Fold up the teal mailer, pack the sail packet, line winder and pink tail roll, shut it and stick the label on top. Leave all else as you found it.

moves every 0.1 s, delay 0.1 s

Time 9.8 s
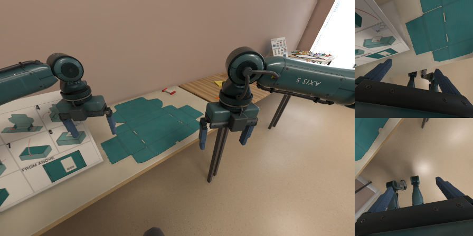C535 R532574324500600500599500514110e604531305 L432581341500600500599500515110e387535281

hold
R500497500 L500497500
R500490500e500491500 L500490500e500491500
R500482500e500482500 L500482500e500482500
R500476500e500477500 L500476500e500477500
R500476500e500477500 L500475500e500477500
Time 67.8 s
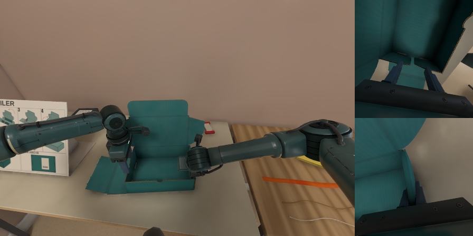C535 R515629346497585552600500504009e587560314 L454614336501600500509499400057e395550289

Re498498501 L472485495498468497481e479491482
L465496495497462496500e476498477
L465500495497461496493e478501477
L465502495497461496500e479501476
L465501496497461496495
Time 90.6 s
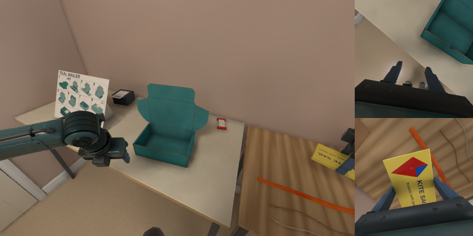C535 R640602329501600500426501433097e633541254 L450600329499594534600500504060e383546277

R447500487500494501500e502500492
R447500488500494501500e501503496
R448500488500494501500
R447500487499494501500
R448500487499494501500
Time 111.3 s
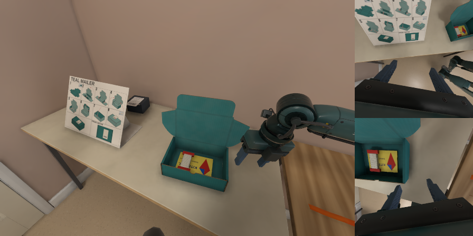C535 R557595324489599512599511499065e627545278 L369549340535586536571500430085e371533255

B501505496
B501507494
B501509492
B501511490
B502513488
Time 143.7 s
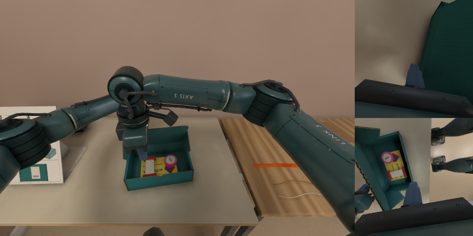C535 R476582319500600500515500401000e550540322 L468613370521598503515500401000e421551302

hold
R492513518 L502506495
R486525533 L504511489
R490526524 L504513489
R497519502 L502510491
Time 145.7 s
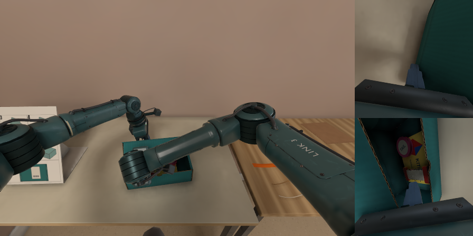C535 R471615338490577563512564424000e546552322 L469618366521598505516501401000e417553301

R499506511
R503501490489500498500
R506496470475500496500
R508489459469500495500 L500508499
R508483456468499495500 L500513500
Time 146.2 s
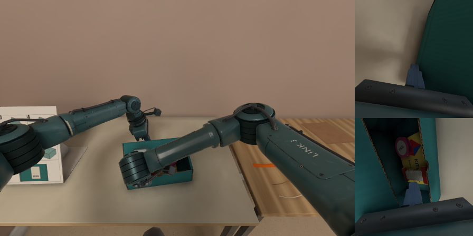C535 R472614333492583555513555418000e546553321 L470618366521598504516501401000e417553301

R507479455468499495500 L500516501e506505502
R507478456469500495500 L500519501
R506482465474500495500 L500524500
R504486475480500496500 L500520501
R502493486488500498500 L501516500500500500500
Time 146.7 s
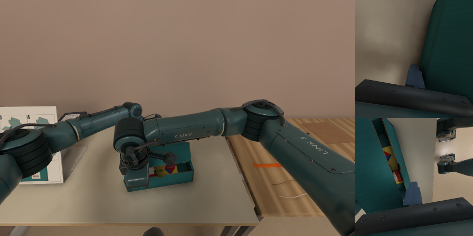C535 R475605313499600507515507401000e549551322 L469626366521598503515500401000e420557301

R501499495 L500512500
L500508500
L500506501
hold
hold
R503500506500499500500
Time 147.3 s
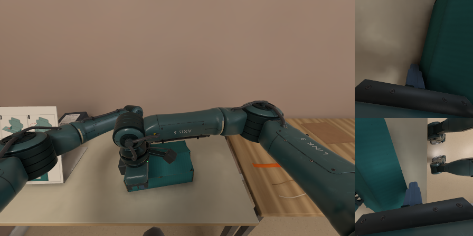C535 R475604311500600500515500401000e549552322 L469629366520598502515498401000e422559301

R505501512 L501505500502499500500
R503508515
R499516516
R498518518 L501505500
R498514519
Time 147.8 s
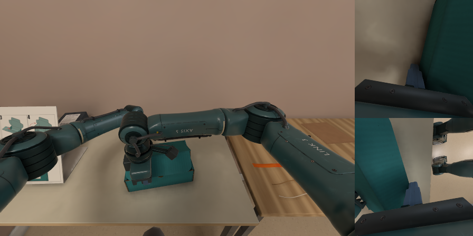C535 R476607316500600499516499401000e551553322 L469629366520598502516499401000e422559301

R498510519
R497507519500500502500
R497505513499500512500
R496503505497500522500
R492501501496500527500
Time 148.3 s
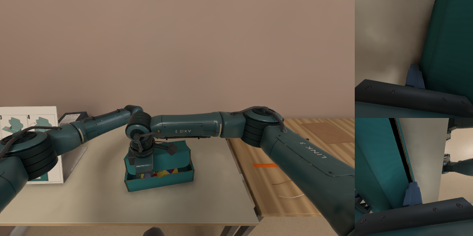C535 R475613324493600498517499401000e553556322 L470629366520598502516498401000e422559301

R488499500496500528500
R488498500496501526500
R489497499496500523500
R490498500496500521500
R491498499496500520500
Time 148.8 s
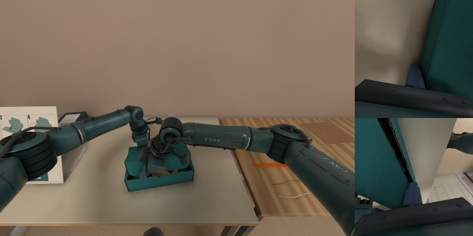C535 R470612323450586492517500401000e571568317 L470629366520598502516499401000e422559301

R493498496497500519500
R495498492497500517500
R499500486498500511500
R502503482499500503500
R504511486500500496500
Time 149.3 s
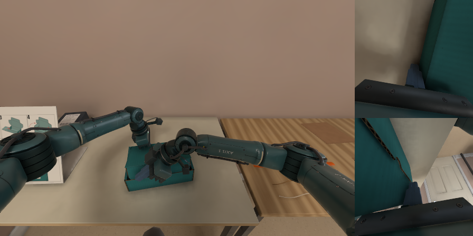C535 R467611320427567488517500401000e580577310 L470630366520598503516500401000e421559301

R505519495501500491500 L500499500
R505526500502500487500 L500494501
R505529503502501486500 L500489502
R505528503502500487500 L499487503
R505524502501500490500 L499487503
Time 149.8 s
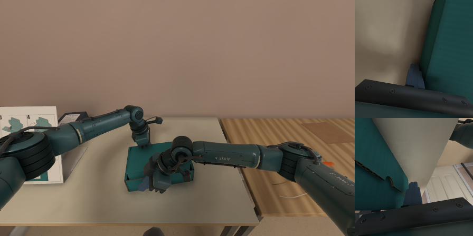C535 R470621317440579490516500401000e577577312 L470628366520598503516500401000e421558301

R503520502501500494500 L500485503
R501515500 L500485503
R500508500 L500489503
hold
hold
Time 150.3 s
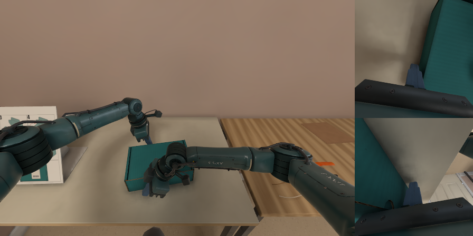C535 R471630317448585492516501401000e574579312 L470621368520598504516500401000e420555301

hold
hold
R509481499500500497500 L496484501
R519462499500500494500 L492468501e491481500
R531457506501500490500 L486462495e480478495
R540466513502500487500 L481469487e472482490
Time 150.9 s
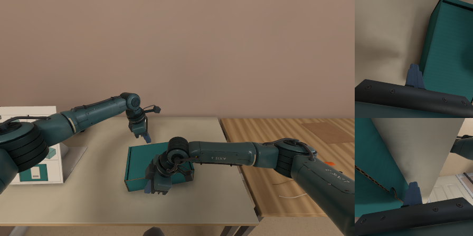C535 R474625317451587492516500401000e576574313 L468616368520598504516500401000e419551301

R544470518502500486500 L476475482e468486488
R546469519502500485500e517468503 L474479478e463489484
R547469520502500484500e515467502 L473482475e464491480
R544471519503499485500 L474483476e468491481
R527483511 L484491485e481496487
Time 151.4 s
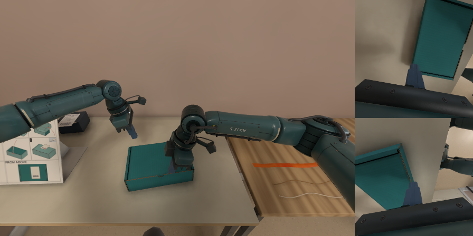C535 R498605326475597496516500401000e585557316 L456601358520598504516501401000e401544294

R510493504500500497500 Le494499496
L500501500
R500500500500500499500
R502500503502499500510 L500500497
R512501519509496504507 L502500483
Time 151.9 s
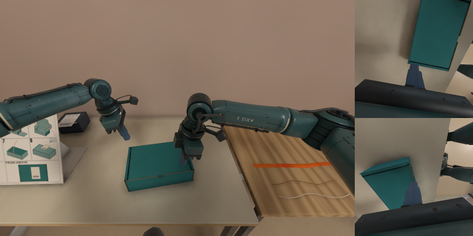C535 R505601328483598497516500401000e587553315 L451599354520598503516500401000e397543290

R523501537517492508509 L504499469
R528501544521491509500 L505499461e479497482
R529501545522491509508 L505499460e480496482
R529500545523490509500 L505499460e483497483
R529500546523490509505 L505499463e484499484
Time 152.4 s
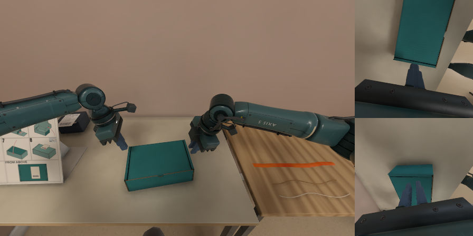C535 R516601346470593522527530408013e602554307 L453598339520598504516500401000e389542283

R529500545522490510500 L503500476e492500491
R527498544522490510504 L501499492
R528500544522490510500
R528498543522491510504e512502484
R526499538520492508500
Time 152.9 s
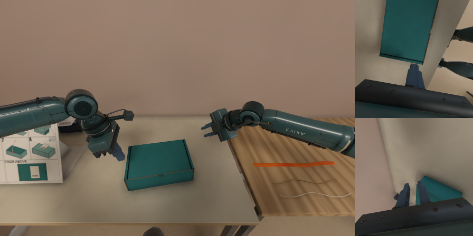C535 R531600370448571548533568435022e615557294 L454597329520598503516500401000e384540279

R523499534518493507500
R520498532517493507505e497521496
R521497532517493507500e491534496
R522498531517493506500e485539499
R517499523513494505500
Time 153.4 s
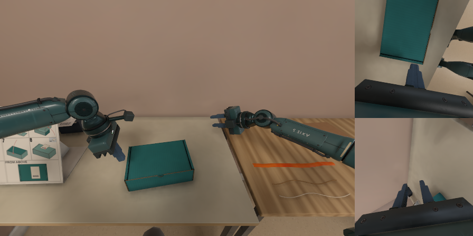C535 R543600387434547559530588463031e615566290 L454597329520598503516500401000e385540279

R509500511507497503500
hold
R499499500501500500500
R499499500
hold
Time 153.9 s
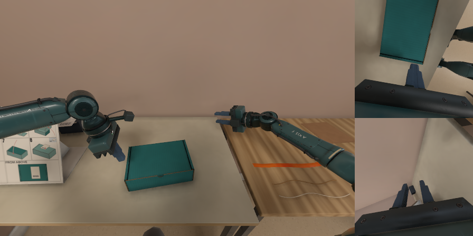C535 R548600394428534560526594478031e611574290 L454598329520598503516500401000e385541279

B500501501
R500500500 B502504504
B504508509
L499501500 B506513515
B507518520
